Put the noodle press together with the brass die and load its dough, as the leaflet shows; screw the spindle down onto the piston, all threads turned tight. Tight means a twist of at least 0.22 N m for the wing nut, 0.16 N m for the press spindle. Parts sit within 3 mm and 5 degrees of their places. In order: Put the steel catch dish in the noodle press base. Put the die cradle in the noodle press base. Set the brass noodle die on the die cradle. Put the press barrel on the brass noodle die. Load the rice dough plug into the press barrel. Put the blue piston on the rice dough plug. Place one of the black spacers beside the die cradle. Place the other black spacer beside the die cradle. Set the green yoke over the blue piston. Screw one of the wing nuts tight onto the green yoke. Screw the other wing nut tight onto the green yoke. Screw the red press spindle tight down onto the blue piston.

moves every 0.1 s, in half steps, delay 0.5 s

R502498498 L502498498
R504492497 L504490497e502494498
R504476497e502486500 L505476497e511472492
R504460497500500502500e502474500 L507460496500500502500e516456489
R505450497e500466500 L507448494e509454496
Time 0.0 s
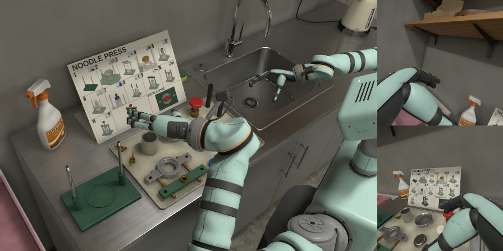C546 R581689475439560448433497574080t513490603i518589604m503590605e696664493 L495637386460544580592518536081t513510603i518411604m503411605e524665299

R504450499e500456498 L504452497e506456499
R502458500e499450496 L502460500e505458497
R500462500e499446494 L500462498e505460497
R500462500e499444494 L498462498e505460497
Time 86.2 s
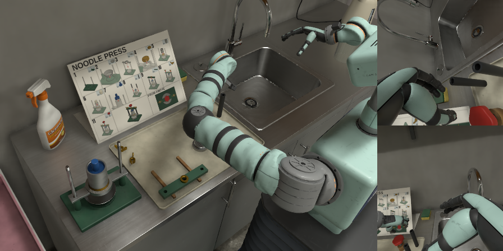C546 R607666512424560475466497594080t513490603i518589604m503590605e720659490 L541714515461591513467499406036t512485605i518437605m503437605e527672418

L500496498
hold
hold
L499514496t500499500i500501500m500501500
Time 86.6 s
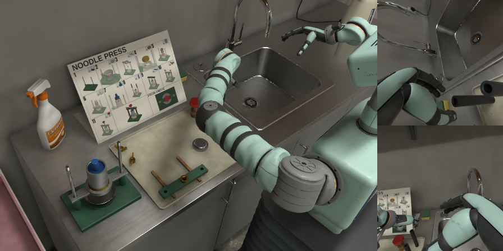C546 R607666512424560475466497594080t513490603i518589604m503590605e720659490 L545716521462591515462500407036t512485605i518437605m503436605e533673422

L499530496t500498500i500502500m500502500
L499536496t501494499i500503500m500501500
L499534496t500498500m500502500e507512503
L499526496t500496500i500502500m500501500
L499516496t500501500i500501500
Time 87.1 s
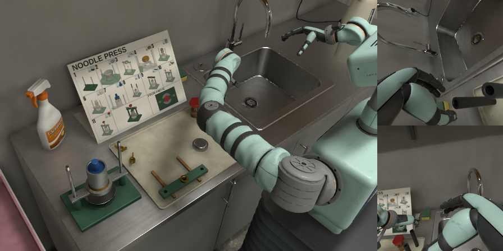C546 R607666512424560475466497594080t513490603i518589604m503590605e720659490 L545718521462591516462500408036t512485605i518437605m503437605e534674422

L501506496m500501500
hold
Li500499500
Lt500497500i500503500m500502500
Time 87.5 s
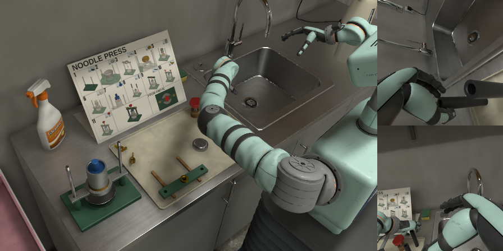C546 R607666512424560475466497594080t513490603i518589604m503590605e720659490 L545725521462591516462500408030t513481605i518439605m503438605e535676422

Lt500495500i500505500m500505500
hold
Lt500496500i500506500m500505500
Lt500496500m500505500
Lt500496500
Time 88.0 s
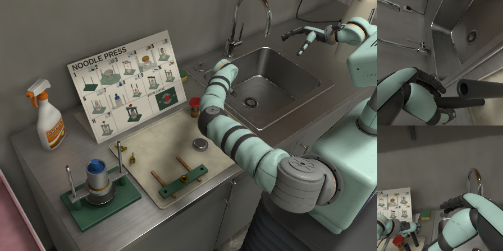C546 R607666512424560475466497594080t513490603i518589604m503590605e720659490 L545727521462591516462500408030t513482604i518440605m503439605e535677422

Lt500497499i500503499m500501500
Lt500493498i499505498m500501499
Lt501490497i499507498m500502499
hold
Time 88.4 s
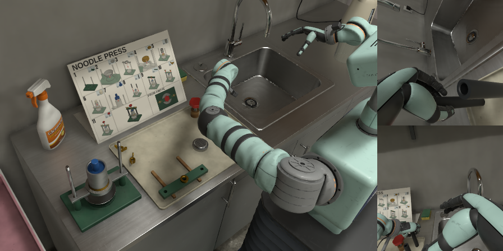C546 R607666512424560475466497594080t513490603i518589604m503590605e720659490 L545727521462591516462500408018t513476604i518447606m504446605e535677422

Lt500494499i500504499m500503499
Lm500504499
hold
Li500503499
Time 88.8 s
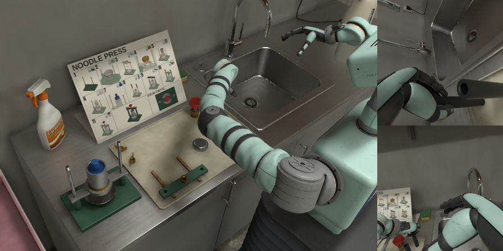C546 R607666512424560475466497594080t513490603i518589604m503590605e720659490 L545727521462591516462500408015t513475604i518448605m503447605e535677422

hold
L499486496t500495499i500502500
L499466496t500496499
L499440496t499496499i500501500
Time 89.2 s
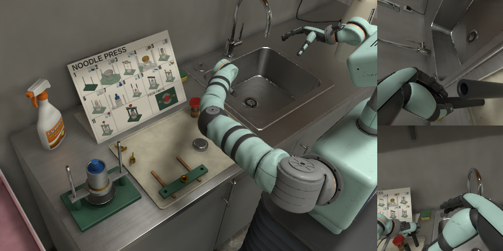C546 R607666512424560475466497594080t513490603i518589604m503590605e720659490 L545727521462591516462500408012t513473604i518450605m503447605e535677422

L499414496t499497499m500502499
L495404487500498500500
L483410475500496500500t499498499
L469426457500490500500i500499500
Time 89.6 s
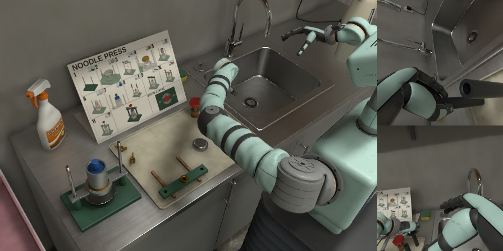C546 R607666512424560475466497594080t513490603i518589604m503590605e720659490 L545725521462591516462500408012t513474604i518450605m503447605e535677422

L453446440500486498500i500501500m501503499
L442460428500484498500t500495499
L435470422500480498500t500493498i500504499m500504498e442478434
L434474418500480498500t500492498
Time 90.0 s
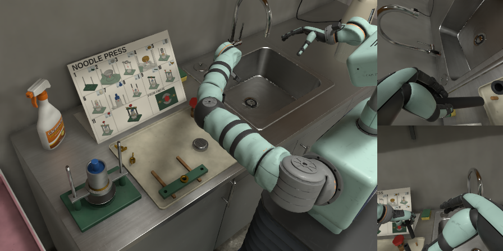C546 R607666512424560475466497594080t513490603i518589604m503590605e720659490 L544707520462591516463500407013t513474604i518450605m503447605e532669421

L436476417500480498500t500493498i500503499
L436476419500480498500t500494499i500502499
L434476420498480498500m501504499
L434476420497480496500
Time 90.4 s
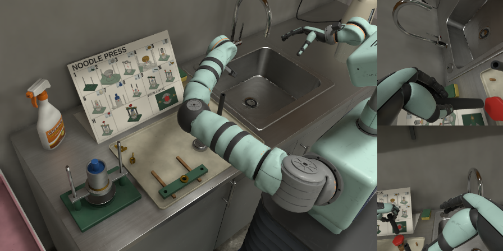C546 R607666512424560474466497594080t513490603i518589604m503590605e720659490 L531696504461591511475501403012t513474604i518450605m504447605e517661408

L434476418499480496500i499501500
L434476418500480498500t500496499m500503499
L434476418500480498500t499497499i499500500m500502499
L434478420498478498500t499498499
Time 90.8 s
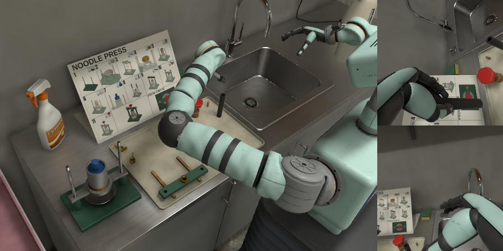C546 R607666512424560475466497594080t513490603i518589604m503590605e720659490 L518691489461592507488502401012t513474604i518451605m503448605e509659396

L434476420498478498500t499499499
L434476420500480498500
L434476418500480498500t500496499m500503499
L434476418500480498500t500492498i500503499
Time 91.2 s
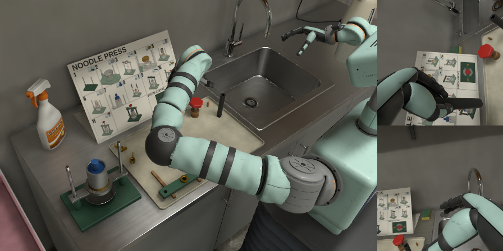C546 R607666512424560474466497594080t513490603i518589604m503590605e720659490 L504686472462592501503502400012t513474604i517450605m503447605e502655379

L434476420500480498500t500490498i500504499m500504499
L437474421500480498500
L437474421500480500500t500492498m500505498
L437476421500480500500t500494498i500503499m500504498
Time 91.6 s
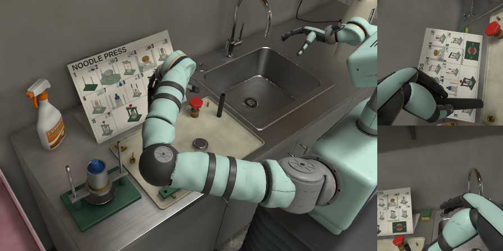C546 R607666512424560475466497594080t513490603i518589604m503590605e720659490 L487681452464593495520502402013t513475604i517450605m503447605e500650358

L437476421500480498500t500496499i500502500m500503499
L437474421500480498500t499498499i500501500
L437474421500480498500t499498500i501500500
L437474421500480500500t499499500m501502499
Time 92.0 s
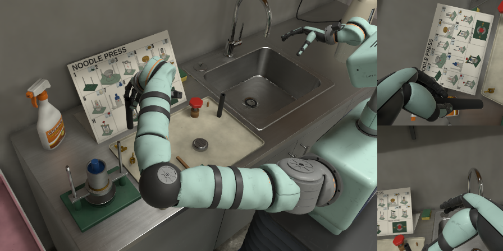C546 R607666512424560475466497594080t513490603i518589604m503590605e720659490 L472676434466593490535502406011t513473604i517451605m503447606e502647345

L437474421500482500500i500499500
L439476423500482500500t500499500i499500500
L442478428500482500500
L453484440500484500500m500501500
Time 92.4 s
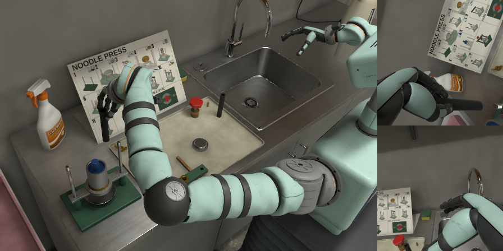C546 R607666512424560475466497594080t513490603i518589604m503590605e720659490 L458671417470594485549502413013t513474604i518450605m503447605e506645335

L469496459498490500500
L485506477498494500500
L496512491
L502512498
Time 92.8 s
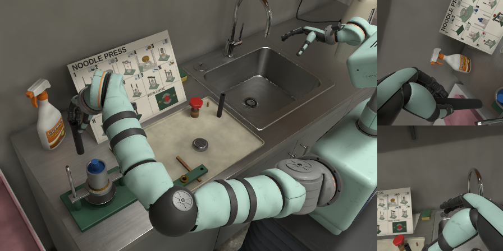C546 R607666512424560475466497594080t513490603i518589604m503590605e720659490 L445667402473594482559501419014t513475605i518450605m504447605e508644331

hold
hold
hold
hold
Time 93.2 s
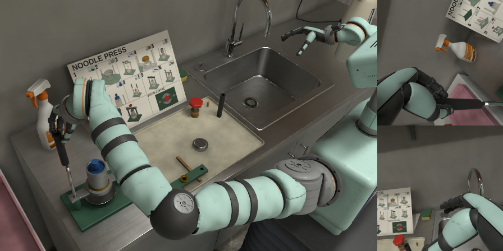C546 R607666512424560475466497594080t513490603i518589604m503590605e720659490 L438667394475595479565501424014t513475605i517450605m504447606e508644330

hold
L504496501
hold
Lt500499500
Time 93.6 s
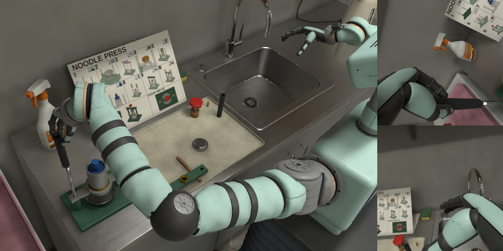C546 R607666512424560475466497594080t513490603i518589604m503590605e720659490 L438669394474594479565501424014t513475605i517450605m504447606e508644329

hold
hold
L502498498
L502500498
L502500498
